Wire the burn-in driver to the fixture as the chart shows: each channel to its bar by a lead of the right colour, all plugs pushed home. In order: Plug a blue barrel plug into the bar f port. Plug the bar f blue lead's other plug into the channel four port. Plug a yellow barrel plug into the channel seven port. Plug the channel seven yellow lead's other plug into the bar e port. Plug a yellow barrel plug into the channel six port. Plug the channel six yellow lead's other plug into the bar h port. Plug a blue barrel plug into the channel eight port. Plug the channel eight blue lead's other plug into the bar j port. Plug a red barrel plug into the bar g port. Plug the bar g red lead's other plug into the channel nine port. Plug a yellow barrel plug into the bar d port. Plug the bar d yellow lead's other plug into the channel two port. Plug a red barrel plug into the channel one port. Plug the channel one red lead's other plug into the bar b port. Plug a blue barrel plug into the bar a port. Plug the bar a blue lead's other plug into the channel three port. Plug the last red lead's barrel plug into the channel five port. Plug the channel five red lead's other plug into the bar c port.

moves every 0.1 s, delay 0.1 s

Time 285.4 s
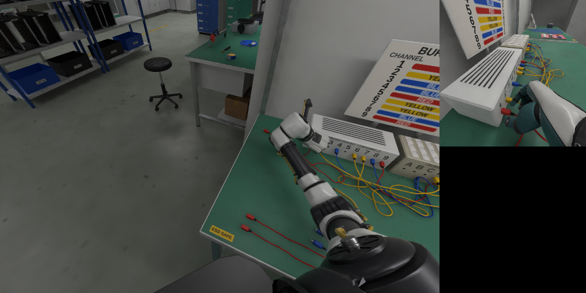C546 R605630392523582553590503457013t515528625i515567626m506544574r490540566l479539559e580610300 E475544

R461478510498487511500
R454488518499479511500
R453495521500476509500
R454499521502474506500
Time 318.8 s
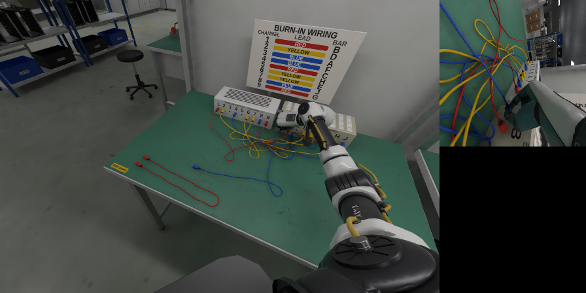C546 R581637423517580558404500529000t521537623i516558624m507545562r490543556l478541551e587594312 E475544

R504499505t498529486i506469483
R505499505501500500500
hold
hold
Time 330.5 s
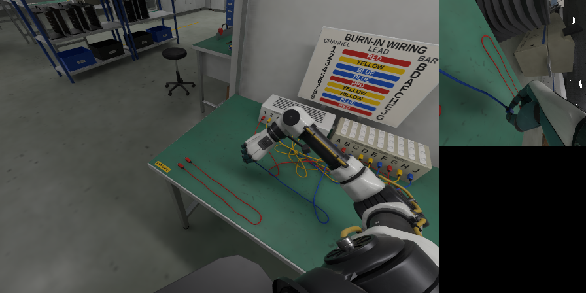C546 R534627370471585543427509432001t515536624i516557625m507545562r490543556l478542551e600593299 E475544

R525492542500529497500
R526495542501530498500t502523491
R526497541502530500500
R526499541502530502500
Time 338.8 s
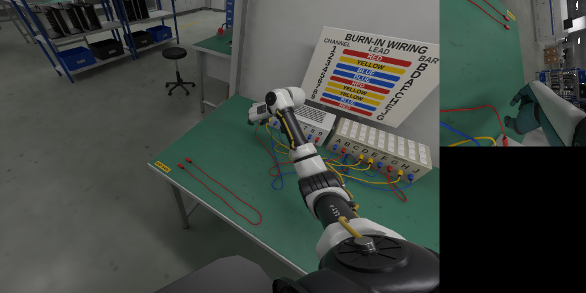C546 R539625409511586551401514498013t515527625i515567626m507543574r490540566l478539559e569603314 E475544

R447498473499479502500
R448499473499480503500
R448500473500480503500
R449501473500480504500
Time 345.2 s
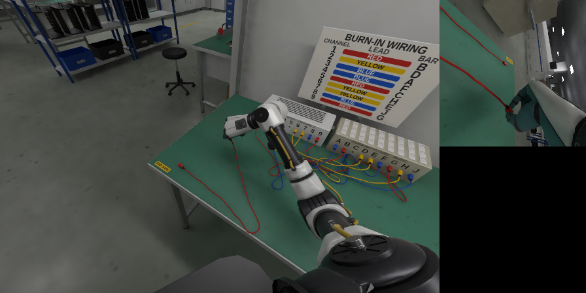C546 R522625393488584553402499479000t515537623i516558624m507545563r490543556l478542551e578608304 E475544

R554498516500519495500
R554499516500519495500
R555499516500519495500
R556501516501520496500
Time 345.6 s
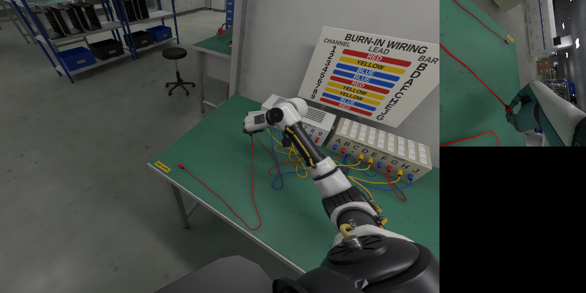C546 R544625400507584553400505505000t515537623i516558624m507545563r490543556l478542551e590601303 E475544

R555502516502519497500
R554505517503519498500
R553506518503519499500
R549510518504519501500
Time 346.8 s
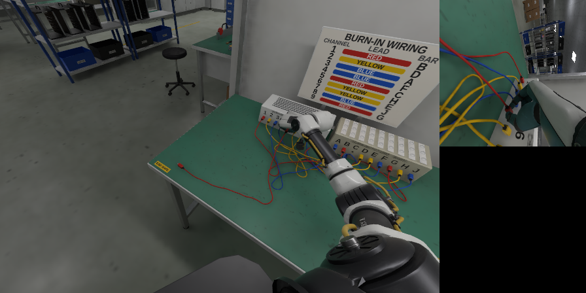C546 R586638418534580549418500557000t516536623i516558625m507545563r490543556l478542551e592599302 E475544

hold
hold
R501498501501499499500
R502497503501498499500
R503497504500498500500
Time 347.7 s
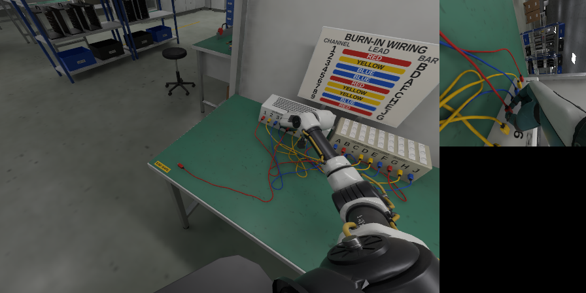C546 R588638420533580550416500555000t516536624i516558625m507545563r490543556l478542551e590598304 E475544

R502498501
Rt501521491i504478490
hold
hold
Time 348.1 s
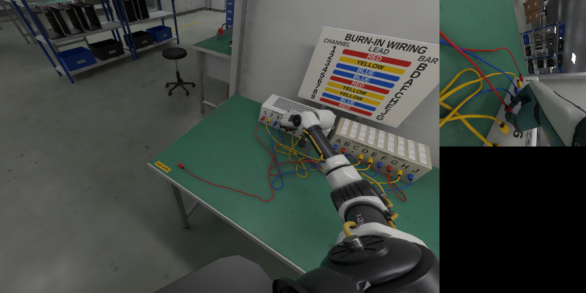C546 R588638421533580550416500555000t517536623i517558625m507545563r490543556l478542551e590598305 E475544

hold
R501498500500497499500t503529486i505471484
R502497501500494499500t503530485i505469483
R504497502500493500500t503531485
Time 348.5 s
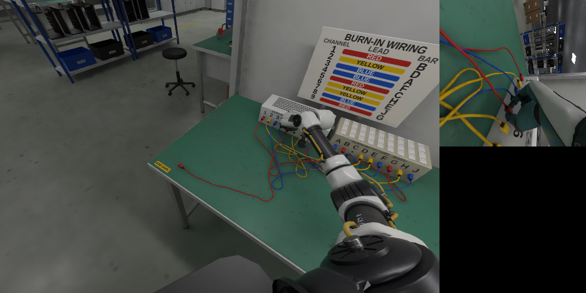C546 R588638421532580551415500553000t516536623i516558625m507545563r490543556l478542551e590597306 E475544

R504498502501494500500
R504498503501495500500
R504498504
hold
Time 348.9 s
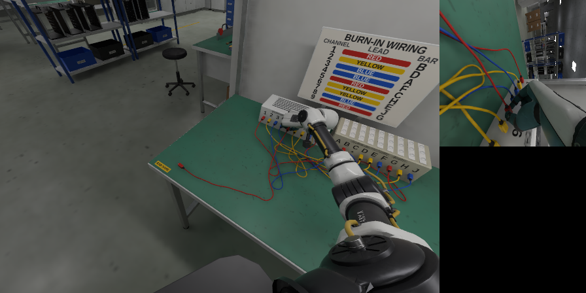C546 R589637422527580554411500546000t518537623i516558624m507545563r490543556l478542551e590595308 E475544

R503499504
R503499503
R502498502
R500498500500503499500
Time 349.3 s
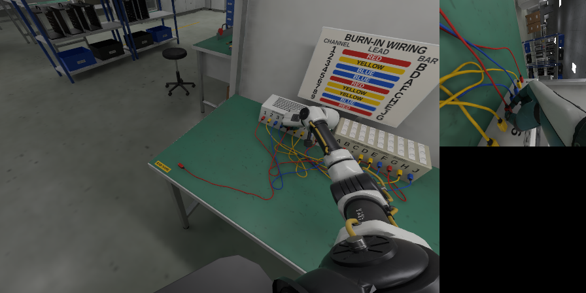C546 R590637422527580554411500546000t518537623i516558625m507545563r490543556l478542551e590595309 E475544

R499498498500507499500
R498499497501508499500
R497498497501507500500
hold
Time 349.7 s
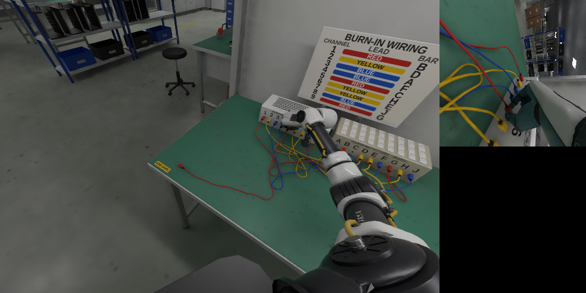C546 R589638422532580552415500552000t517537623i516558625m507545563r490543556l478542551e590597306 E475544

R499498497500502500500
hold
hold
R499497498t502524490i505476489
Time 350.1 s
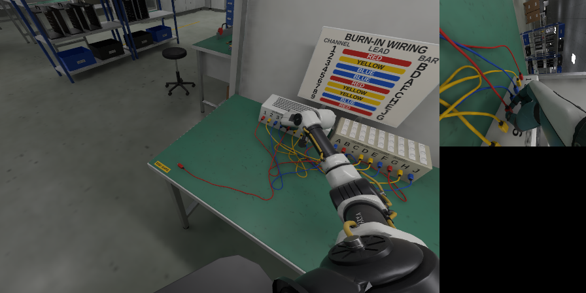C546 R589638421533580551416500555000t516536624i516558625m507545563r490543556l478542551e590598305 E475544

Rt500508497i501491497
Rt500499500i500501500
Rt500497500i500503500
Rt500497500i500503500
hold
R500498499
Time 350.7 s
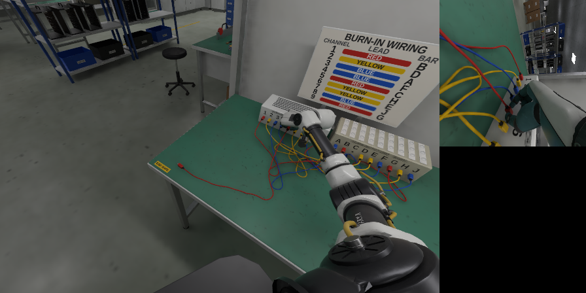C546 R589638421533580551416500555005t516533624i516562625m507545563r490543556l478542551e589598306 E475544

Rt500497500m500499505r500499502l501498502
Ri500501500m500499504r500498506l500499503
R499497498m500499508r500498506l501498506
Rt500499501r500499502
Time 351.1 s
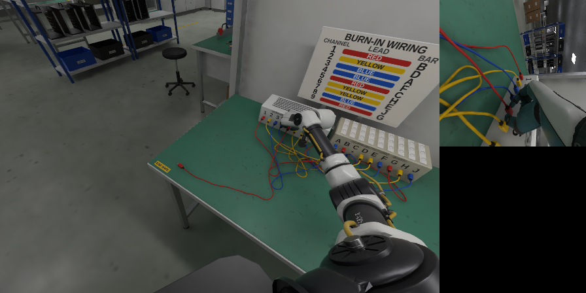C546 R589638422533580551416500555007t515531623i516563625m507543567r490541560l478540554e589598306 E475544

R499498498t500499501r500500502l500499504
R499498498i499500500m500500502r500500502l500500502
hold
Rr500500502
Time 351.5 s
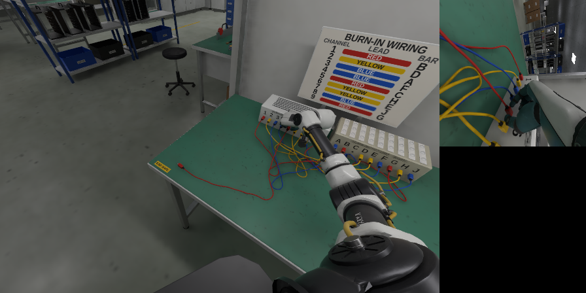C546 R589638421533580551416500555008t515530624i515563625m507543572r490540564l478539558e589598306 E475544

hold
R498494497500499500500t500497500i500503500m499501501
R496489494499497500500t500496500m499501502r500500501l500500501
R491482489498494499500t500497500
R484478484497491497500t500499500m500500501r500500501
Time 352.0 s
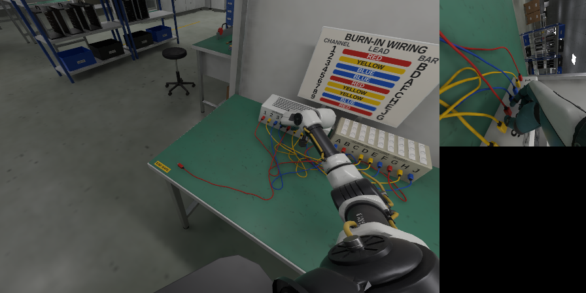C546 R588635420532580551415501553013t515527624i515566625m506544574r490540565l478539559e592596305 E475544

R474476479496487496500
R462478476494483496500
R452482475494480497500
R447488475495480498500
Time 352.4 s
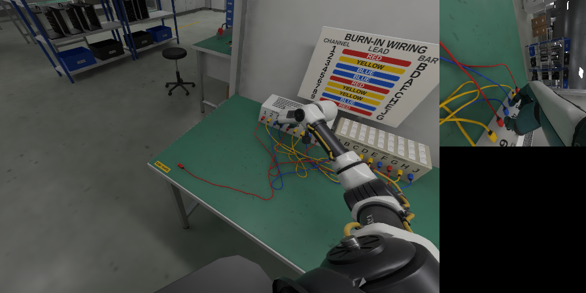C546 R576627412527581552407508535014t515526624i515566625m506544574r490540566l478539560e596594303 E475544

R444493476496480499500
R443495476497480501500
R442496477498480502500
R443497477498481503500
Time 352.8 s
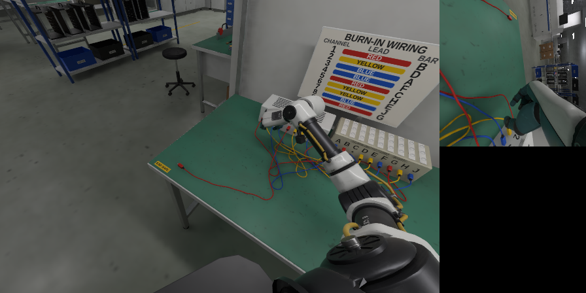C546 R555625403513583553401510509014t515526624i515566625m506544574r490540566l478539560e591599303 E475544

R443498477499482504500
R443499476499482504500
R443500476500482505500
R443500476500482505500
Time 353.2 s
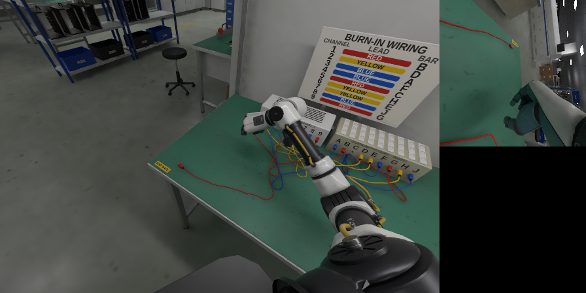C546 R532625394496584553401506484014t515526624i515566625m506544574r490540566l478539560e581606304 E475544

R444500476500483506500
R444500476501483506500
R444501476501483506500
R444502475501483506500
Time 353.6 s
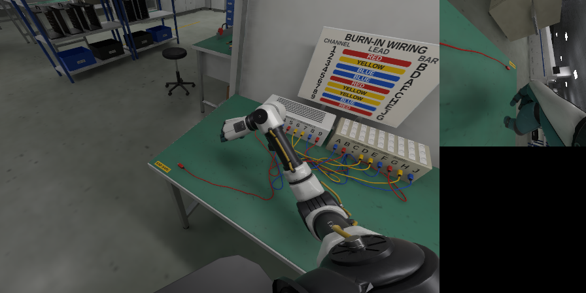C546 R510626385477583551408498462014t515526624i515566625m506544574r490540566l478539560e566614304 E475544

R444502475501483505500
R444504475501483505500
R445505475502483504500
R448506477503483503500
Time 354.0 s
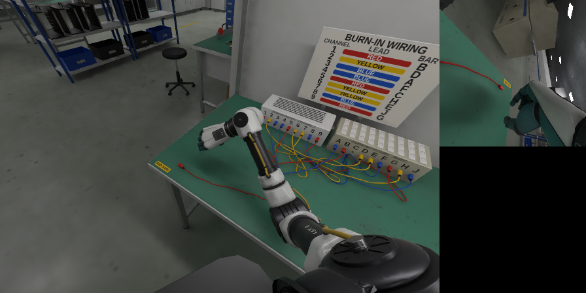C546 R487628375460580545419493441014t515526624i515566625m506544574r490540566l478539560e547619302 E475544

R455508480503484500500
R464512485504485497500
R477513491503489496500
R489512496502493496500
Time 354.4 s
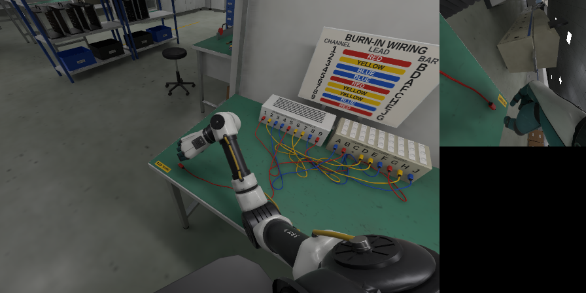C546 R471632368452578539434497425014t515527624i515566625m506544574r490540566l478539560e531619300 E475544

R497508498501496496500
hold
hold
hold
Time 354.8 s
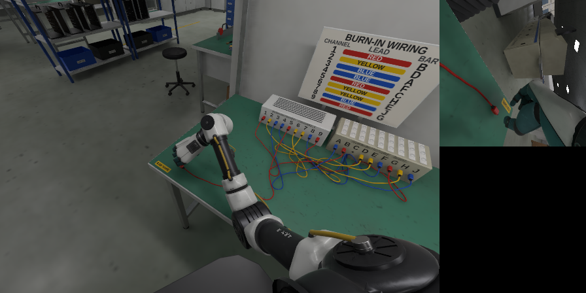C546 R469635367453580538437500422014t515527624i515566625m506544574r490540566l478539560e529619300 E475544

R499498499
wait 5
R500499500
hold
hold
hold
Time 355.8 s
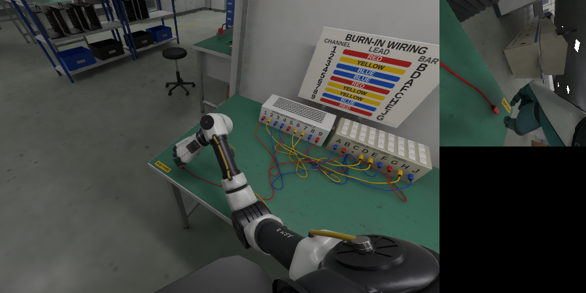C546 R469635368453580538437500422014t515527624i515566625m506544574r490540566l478539560e529618300 E475544

R498504500500501500500i500501500
R496511501
R495518502500501500500
R496519502500501500500
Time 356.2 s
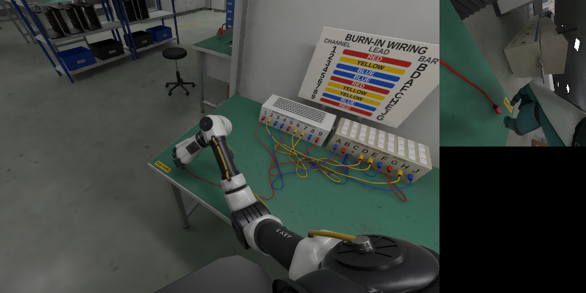C546 R468640369453580538437500423014t515526624i515567625m506544574r490540566l478539560e528619299 E475544

R497518501
R498515500
R499511499
R500507498
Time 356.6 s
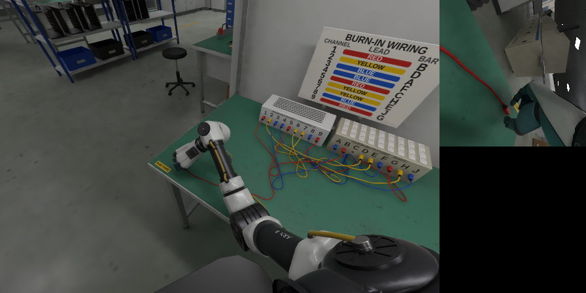C546 R467647369454580538436500423014t515526624i515567625m506544574r490540566l478539560e527619298 E475544

hold
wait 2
Rt500503500i500499500
R499499499t500507499i500495499m500500499r500500499l501500499
Rt500502500i500499500m500499500r499500500l501500500
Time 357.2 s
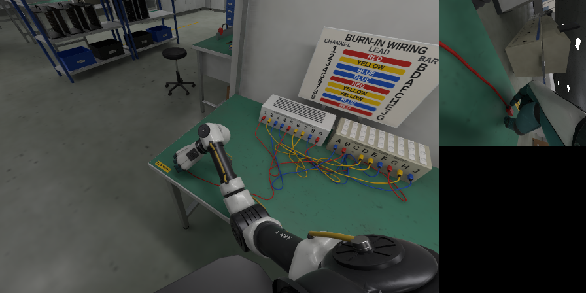C546 R468647369454580539436500423012t515528624i516566625m506544574r490540566l478539560e528619298 E475544

Rt500506499i500494499m500500499r500500499l500500499
Rt501500500i500501500m500500501r500500501l500500501
Rt500506499i500495499m500500499r500500499l500500499
Rt501509498i501492498m500500497r500500497l501500497
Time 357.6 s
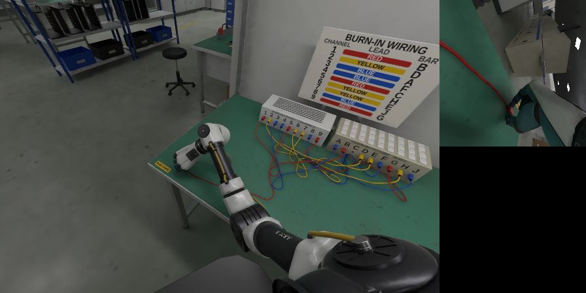C546 R467648369454580539436500423006t515533624i516563624m506543574r490540566l479539559e528619298 E475544

Rt501511497i502489497l501500497
Rt501510496m500500497r500500497l501500497
R500498499i501491497m500500497r500500497l500500498
Rt501509497i501490497m500500497l500500498
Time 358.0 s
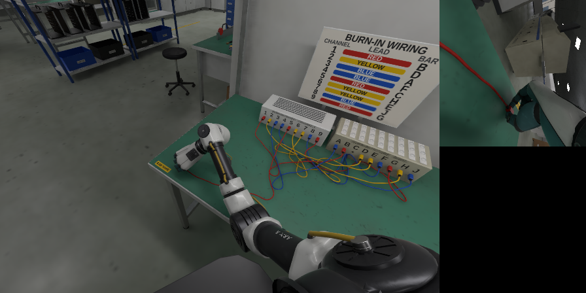C546 R467648369454580539436500423000t516537623i517560624m506543570r490540562l479539556e528619298 E475544

Rm500500497r500500497l500500498
Rm500500497l500501498
Rt501510497m500500497r500501497l500501498
hold
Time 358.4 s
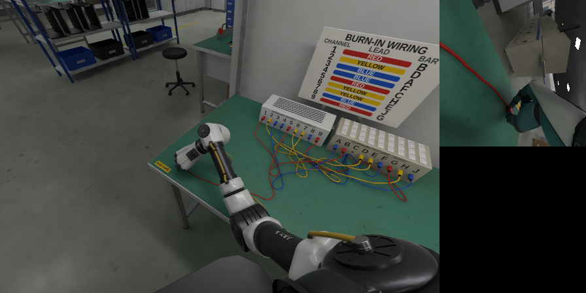C546 R467648369454580539436500423000t515536623i516559624m506543566r490540559l479540553e528619298 E475544

Rm500501498l500501498
hold
R499497499t502513496i502488496r500502499l500501499
R499491499501499500500t502520492i503481492m500501499
R499483499502498501500t502521492i503480492
R501471499503497501500
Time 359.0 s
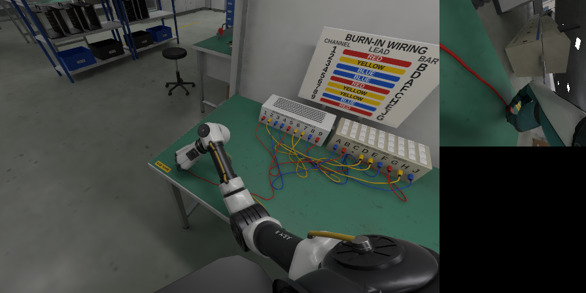C546 R467646369453580539437500423000t515537623i516559624m507545563r490542556l478542551e527619298 E475544

R504462501504497500500i504479492
R514456508503501498500i504479491
R524456515501506497500
R536467523499512496500
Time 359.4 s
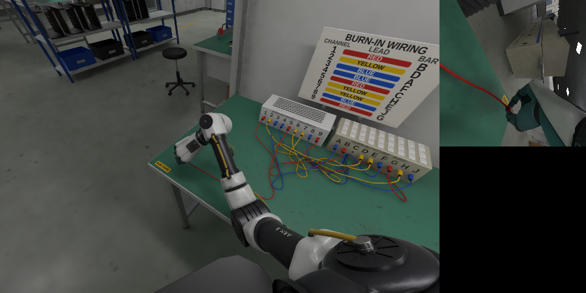C546 R471632372454578542437504422000t514538623i519559625m507545563r490543556l478542551e530616303 E475544

R542482528498516496500t505520492
R541494527496518497500
R536498524496517498500
R527499518497515500500t506521491
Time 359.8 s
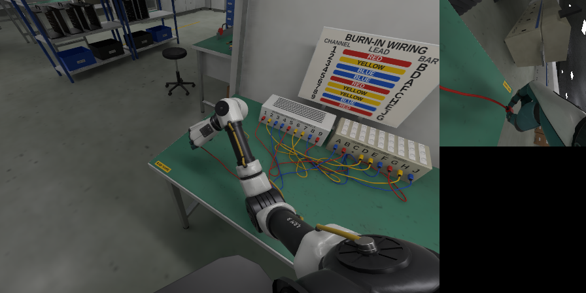C546 R487626382467582547422505437000t514537623i519559625m507545563r490543556l478542551e542613309 E475544

R519500513498513502500
R510499506499508502500
R504499501
hold
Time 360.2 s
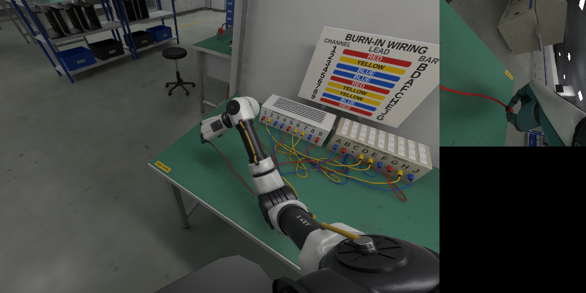C546 R494626387472583549414501449000t515537623i519559625m507545563r490543556l478542551e547613309 E475544

hold
Rt507521491
hold
B500500499
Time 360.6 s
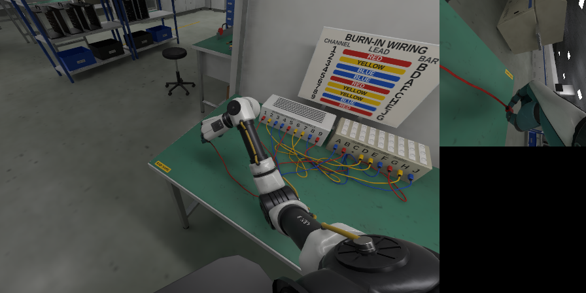C546 R494626387472583549414502449000t517537623i519559625m507545563r490543556l478542551e547613309 E475544

B501499492
B503497478
B505494463
B506492451
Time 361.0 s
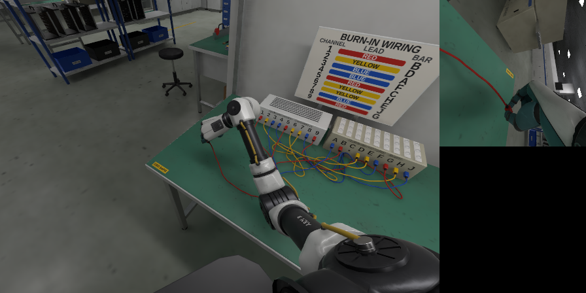C546 R494626388473583549414502449000t519537623i519559625m507545563r490543556l478542551e549613309 E475544

Rt502521491 B507491440
B507490431
B508489426
B508488424
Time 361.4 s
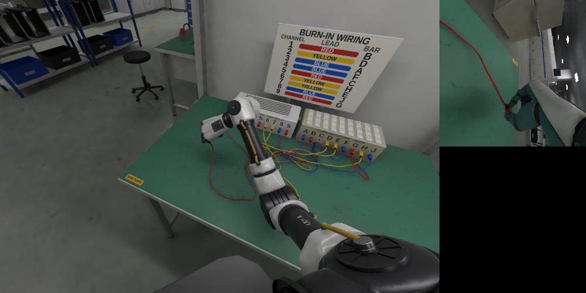C546 R494626387473583549414502449000t519537623i519559625m507545563r490543556l478542551e550613309 E475544

B508488427
B507490433
B507491440
B506493451
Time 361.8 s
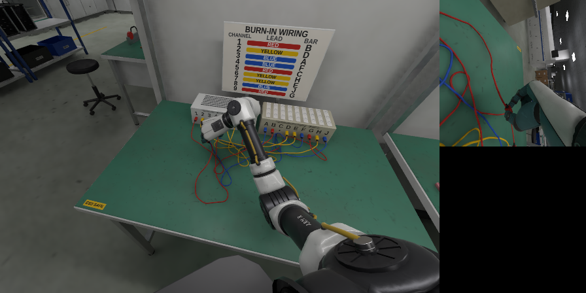C546 R494626387472583549414501449000t519537623i519559625m507545563r490543556l478542551e549613308 E475544

B504495465
B502497479
hold
hold
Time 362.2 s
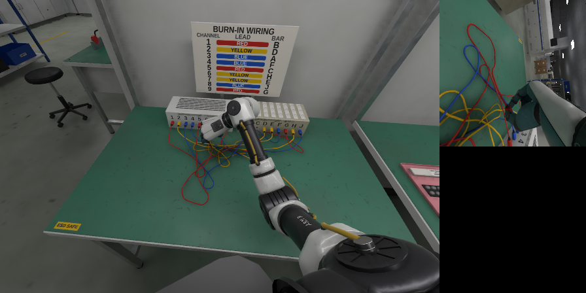C546 R493626387472583549414501449000t519537623i519559625m507545563r490543556l478542551e547613309 E475544

hold
hold
hold
hold
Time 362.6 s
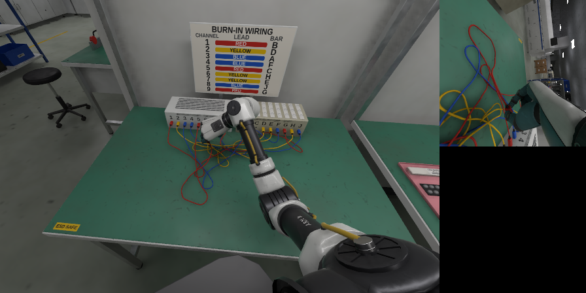C546 R494626387472583549414502449000t519537623i519559625m507545563r490543556l478542551e547613309 E475544

hold
R509498501500503500500
R519497504500506500500
R532497508500508500500
R541496511501509499500
